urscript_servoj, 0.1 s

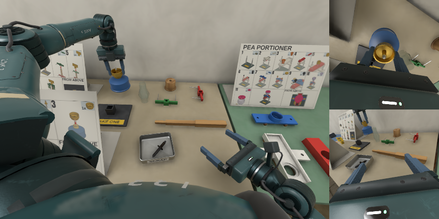R joints 12 32 -42 120 -120 32 -27, 398 26 108, 40 88 -24, 91 -41 0, 110. L joints 99 66 -104 58 -84 87 -148, 486 569 153, -1 0 -100, 65 -76 -1, 53. Torso joints 383. Base. Head 32 46. Camera 98 44 512, 59 37 -72, 53 -84 0
servoj([0.2164, 0.5562, -0.7328, 2.0963, -2.0993, 0.5537, -0.4666]) # right
rq_move(0) # right
servoj([1.7280, 1.1454, -1.8210, 1.0068, -1.4649, 1.5233, -2.5843]) # left
rq_move(132) # left
set_torso([0.383])
set_base([0.000, 0.000, 0.0000])
set_head([0.5645, 0.7974])

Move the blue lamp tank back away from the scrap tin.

servoj([0.2161, 0.5573, -0.7331, 2.0968, -2.0968, 0.5522, -0.4686]) # right
servoj([1.6249, 1.0574, -1.8128, 0.7999, -1.4244, 1.4492, -2.6864]) # left
rq_move(152) # left
set_base([0.000, 0.000, 0.0001])
set_head([0.5618, 0.7959])
